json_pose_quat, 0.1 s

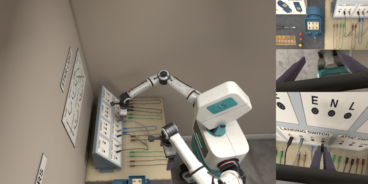R 566 -417 921, 17 -4 -98, -16 -99 1, 10. L 365 75 1229, 0 0 -100, 0 -100 0, 128. Base. Camera 580 608 2427, -9 -64 -76, -99 17 -2
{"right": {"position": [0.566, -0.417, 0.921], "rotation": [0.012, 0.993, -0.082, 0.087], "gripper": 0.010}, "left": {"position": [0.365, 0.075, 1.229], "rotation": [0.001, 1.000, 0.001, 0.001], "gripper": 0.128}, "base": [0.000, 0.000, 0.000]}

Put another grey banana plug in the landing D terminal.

{"right": {"position": [0.567, -0.418, 0.920], "rotation": [0.013, 0.993, -0.082, 0.089], "gripper": 0.000}, "left": {"position": [0.365, 0.074, 1.229]}}
